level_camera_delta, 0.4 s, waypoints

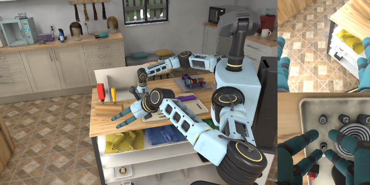R -14 745 1309, -2 99 12, 99 0 17, 13, tips 19 -15 131, 19 14 131, -19 10 131, -19 -10 132. L -78 478 720, -63 61 49, 61 0 79, 112, tips 19 66 131, 19 -66 131, -19 -66 131, -19 66 131. Base. Camera 793, -3 46 89, 100 6 0

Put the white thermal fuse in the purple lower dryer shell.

R500474500500500500500t500501500i500499500m500495498r500505498 L500500500t500500500r500500500 B500500500
